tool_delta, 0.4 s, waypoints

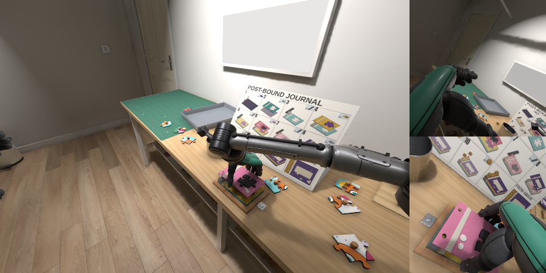R 105 396 389, -1 100 -1, 78 2 62, 84, tips 15 -1 125, 21 99 126, 4 97 125, -13 98 122, -27 93 108. L -357 166 206, 79 14 60, 50 41 -76, 96, tips 15 12 123, 21 -106 124, 4 -106 125, -13 -107 122, -28 -104 102. Base. Head 8 17. Camera 452, -2 52 86, 100 3 0

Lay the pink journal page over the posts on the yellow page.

R499500511500500500485t499523500i500489502m500492500r501495501l499502499 L500500500 B500500500
